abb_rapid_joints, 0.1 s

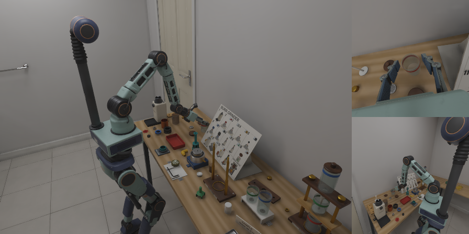R joints -3 48 -10 123 0 -43 10, 623 -72 867, 78 -12 -62, -16 -99 0, 74. Torso joints 389. Base. Camera -450 -1165 1737, 53 70 -47, 78 -62 -5
MoveAbsJ [-3.4,48.4,-9.9,123.4,0.1,-42.9,9.6], vmax, fine, tool0;
g_MoveTo 73.6;
Set_torso [389.2];
Set_base [0.0,0.0,0.0];

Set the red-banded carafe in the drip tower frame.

MoveAbsJ [-3.2,51.2,-9.7,121.8,0.4,-44.1,9.6], vmax, fine, tool0;
